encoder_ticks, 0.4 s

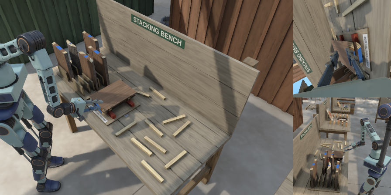R joints 27 57 -13 116 106 70 -79, 539 -103 145, 71 52 -48, -39 -28 -88, 32. Torso joints 448. Base. Camera 687 -1112 1144, 10 72 -69, 99 -14 1
2352,2701,1900,3371,3254,2839,1153,32,448,0,0,2048

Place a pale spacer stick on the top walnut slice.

2136,2605,1821,3216,3004,2541,1622,31,448,0,0,2048
